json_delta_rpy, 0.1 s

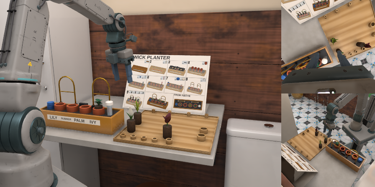R 555 126 212, 18 0 -98, 3 -100 0, 62. Camera -190 -641 427, 72 65 -25, 67 -75 -2

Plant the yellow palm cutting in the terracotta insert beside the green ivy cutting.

{"arm": {"position": {"x": 10.9, "y": -9.2, "z": -14.9}, "rotation": {"roll": 0.0, "pitch": 0.1, "yaw": 2.0}}}
